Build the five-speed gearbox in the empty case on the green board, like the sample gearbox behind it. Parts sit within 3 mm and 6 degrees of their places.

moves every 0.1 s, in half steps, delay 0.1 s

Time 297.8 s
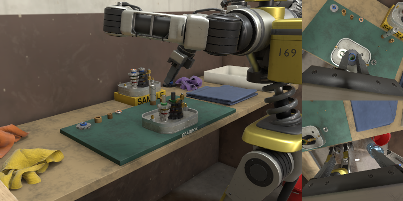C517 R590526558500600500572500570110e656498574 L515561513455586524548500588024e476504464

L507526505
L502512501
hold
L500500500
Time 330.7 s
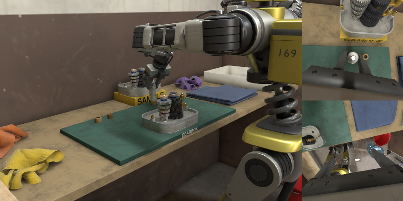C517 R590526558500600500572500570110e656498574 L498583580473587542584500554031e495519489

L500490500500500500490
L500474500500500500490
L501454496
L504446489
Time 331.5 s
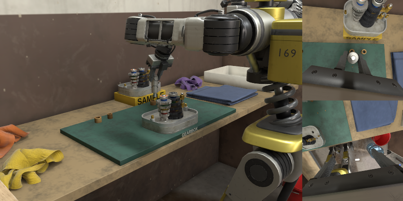C517 R590526559500600500572500570110e656498574 L501571571473587542584500554031e489512484

L536482405e462472449
L538488405e468480454
L538490405e473486458
L538494405e475486458
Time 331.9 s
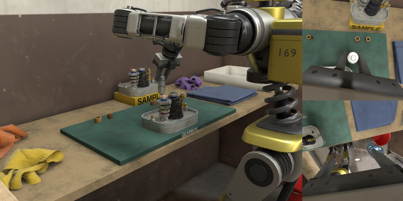C517 R590526559500600500572500570110e656498574 L509568551473587542584500554031e481506473

L535500408e481492465
L531510420e485500473
L524518443e489506483
L514528469e497514497
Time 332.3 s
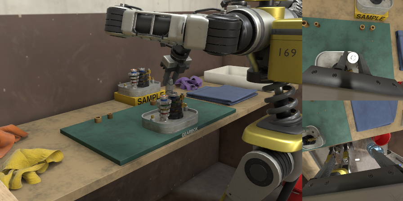C517 R590526558500600500572500570110e656498574 L515568535473587542584500554031e477505466

L504528489e499514502
L501516496
L500504500
hold
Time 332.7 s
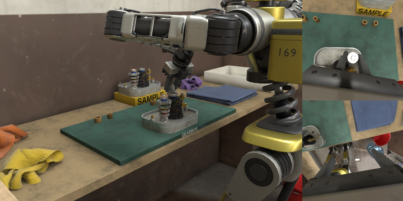C517 R590526559500600500572500570110e656498574 L517574531473587542584500554031e476507466

hold
hold
L503506499
L503512499
L501518498
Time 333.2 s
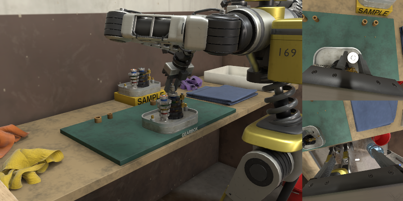C517 R590526558500600500572500570110e656498574 L517575531473587542584500554031e476508466

L500516500
L500516500
L500518500
L500516500
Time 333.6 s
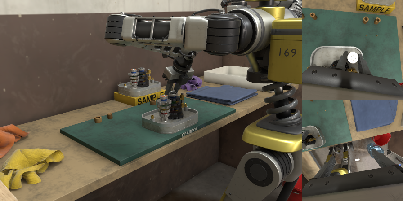C517 R590526558500600500572500570110e656498574 L517579531473587542584500554031e476510466

L500512500
L500506500
hold
hold
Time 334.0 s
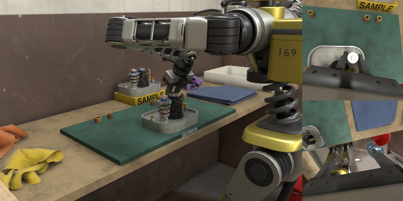C517 R590526558500600500572500570110e656498574 L517582531473587542584500554031e477513467

L500500500502500501510
L500500500502500501509
hold
hold
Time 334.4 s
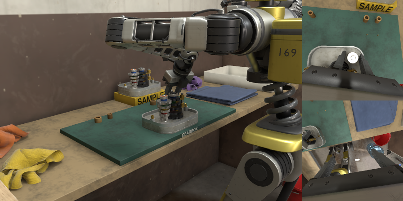C517 R590526558500600500572500570110e656498574 L517582531473586542584500554040e477513467

L500492500
L500476500
L500458500
L500448500e498462493
L501442498498498499540
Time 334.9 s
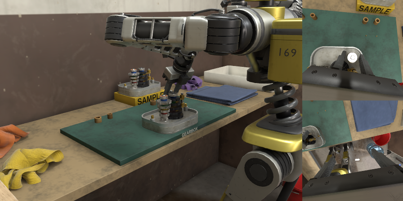C517 R590526558500600500572500570110e656498574 L517577531473586542584500554040e476510466

L501438498498496499540
L500430496500494500540
L498418489500488500530
L497412480500484500500
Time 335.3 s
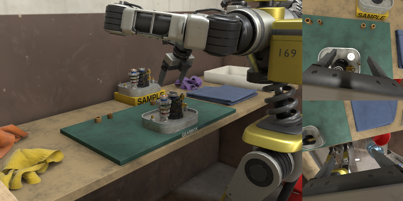C517 R590526558500600500572500570110e656498574 L517564531472587541583500556098e476502464

L498412471500482500500e505444481
L497418463500482500500
L497426456500484500500
L497444456500490500500
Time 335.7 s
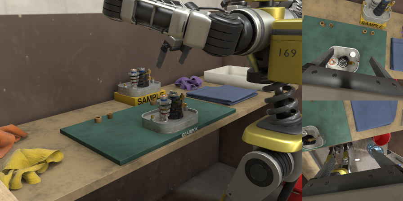C517 R590526558500600500572500570110e656498574 L516545525467587538575500566110e477491460

L498466465500494500500
L498486478
L499498491
L500504500
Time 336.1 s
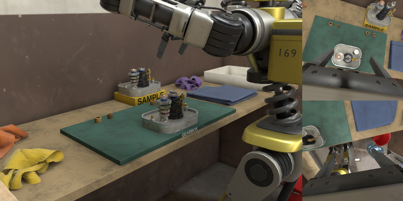C517 R590526558500600500572500570110e656498574 L516537517465587536572499570110e477487455

hold
hold
hold
hold
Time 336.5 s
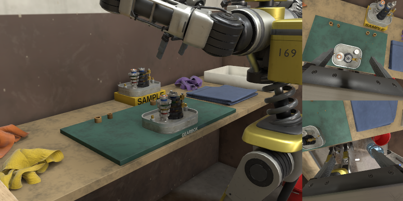C517 R590526558500600500572500570110e656498574 L516537517465587536572500570110e477487455

hold
hold
hold
hold
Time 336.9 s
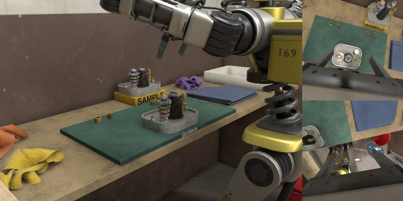C517 R590526558500600500572500570110e656498574 L516537517465587536572500570110e477487455

hold
hold
hold
hold
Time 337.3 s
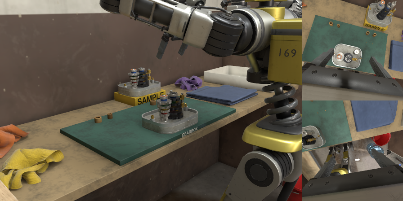C517 R590526558500600500572500570110e656498574 L516537517465587536572500570110e477487455

done
